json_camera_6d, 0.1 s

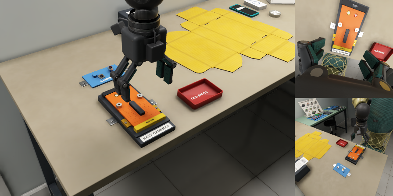R -8 -28 676, -1 77 64, 82 -36 44, 104. Base. Camera 536, 1 -77 -64
{"arm": {"position": [-0.008, -0.028, 0.676], "rotation": [-0.574, -0.529, 0.625, 0.819, -0.364, 0.444], "gripper": 0.104}, "base": [0.000, 0.000, 0.000]}

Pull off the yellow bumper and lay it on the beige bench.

{"arm": {"position": [0.003, 0.007, 0.685], "rotation": [-0.581, -0.526, 0.621, 0.814, -0.368, 0.450], "gripper": 0.105}, "base": [0.000, 0.000, 0.001]}
